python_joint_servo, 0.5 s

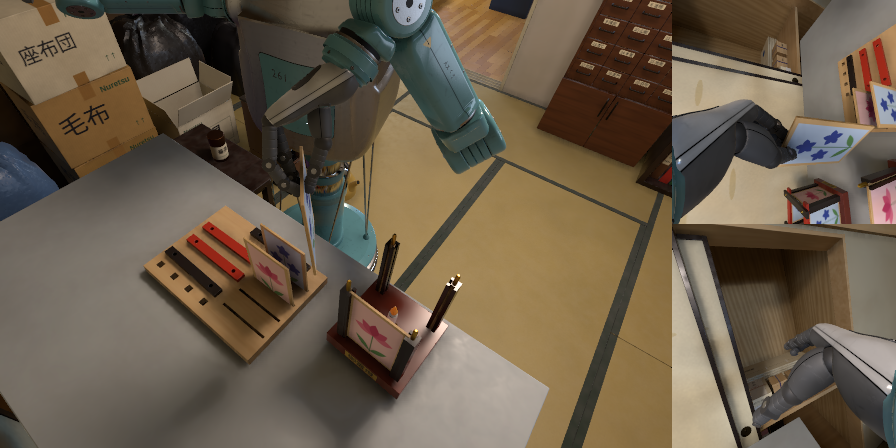R joints 96 57 -42 131 33 -104 113, 525 -292 480, 85 26 -45, 44 -83 36, 96, tips 15 -12 123, 21 106 124, 4 106 125. L joints 87 39 -30 99 65 -99 -27, 575 259 360, 43 28 -86, -53 85 1, 0, tips 15 -39 124, 25 -52 126, 6 -54 125. Torso joints 264. Base. Camera 868 434 690, -59 -26 -77, -43 90 3
right.servo_j([1.671, 0.993, -0.731, 2.294, 0.580, -1.808, 1.974])
right.gripper.move(0.096)
right.move_thumb(0.015, -0.012, 0.123)
right.move_index(0.021, 0.106, 0.124)
right.move_middle(0.004, 0.106, 0.125)
left.servo_j([1.524, 0.684, -0.529, 1.733, 1.137, -1.735, -0.476])
left.gripper.move(0.000)
left.move_thumb(0.015, -0.039, 0.124)
left.move_index(0.025, -0.052, 0.126)
left.move_middle(0.006, -0.054, 0.125)
torso.move(0.264)
base.move(0.000, 0.000, 0.000)

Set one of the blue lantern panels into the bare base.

left.servo_j([1.475, 0.782, -0.386, 1.595, 1.451, -1.744, -0.926])
left.move_thumb(0.017, -0.057, 0.118)
left.move_index(0.022, -0.042, 0.122)
left.move_middle(0.006, -0.048, 0.121)
